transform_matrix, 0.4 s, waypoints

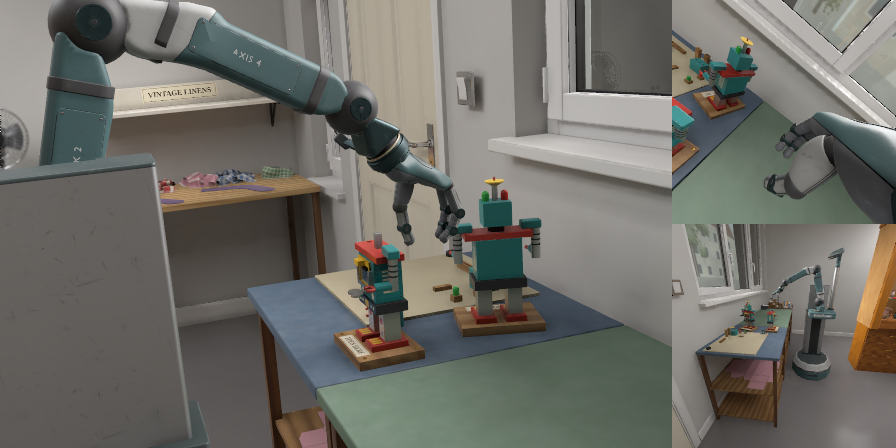R 126 -518 271, 9 0 -100, -4 -100 0, 37, tips 15 21 124, 24 73 126, 7 73 126. Base. Camera -940 -77 557, 94 -26 -22, -29 -95 -8
matrix: 0.995 -0.039 0.095 0.126 -0.039 -0.999 0.000 -0.518 0.095 -0.004 -0.996 0.271; gripper: 0.037; thumb: 0.015 0.021 0.124; index: 0.024 0.073 0.126; middle: 0.007 0.073 0.126
base: 0.000 0.000 0.000

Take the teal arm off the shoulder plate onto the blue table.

matrix: 0.994 -0.036 0.104 0.125 -0.035 -0.999 -0.011 -0.518 0.105 0.007 -0.994 0.272; thumb: 0.015 0.020 0.124; middle: 0.006 0.073 0.126
base: 0.100 0.000 0.000
